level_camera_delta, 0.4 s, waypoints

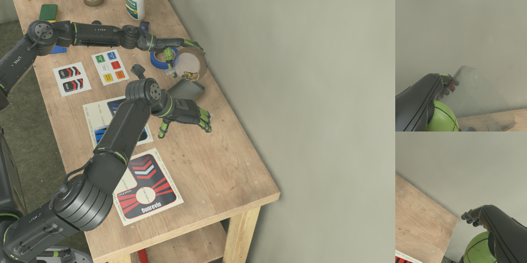R -2 1060 816, 0 100 0, 92 0 38, 96, tips 15 -12 123, 21 106 124, 4 106 125, -13 107 122, -28 104 102. L 11 1261 1253, 60 70 -39, -78 39 -50, 96, tips 15 12 122, 21 -112 121, 4 -109 125, -13 -106 121, -28 -102 103. Camera 1399, 3 80 61, 100 -4 0

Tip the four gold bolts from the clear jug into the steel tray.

R500500500500500500500 L490509561535500504497t497479502i500517505m501515502r501508502l499499499
